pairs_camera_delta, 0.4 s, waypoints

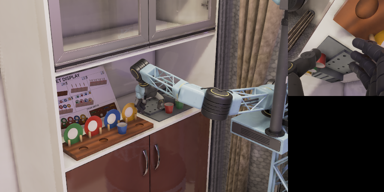R 38 57 2152, 20 69 70, -97 3 24, 64, tips 0 -45 176, 30 42 178, 0 43 178, -30 43 178. Camera 970, -1 -93 -37

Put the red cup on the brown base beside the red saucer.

position x=+98 y=-47 z=+118 rotation rx=-2.0 ry=-4.9 rz=+3.4 grip=+1 thumb thumb_x=+0 thumb_y=+0 thumb_z=+0 index index_x=+0 index_y=+0 index_z=+0 middle middle_x=+0 middle_y=+1 middle_z=+0 ring ring_x=+0 ring_y=+0 ring_z=+0
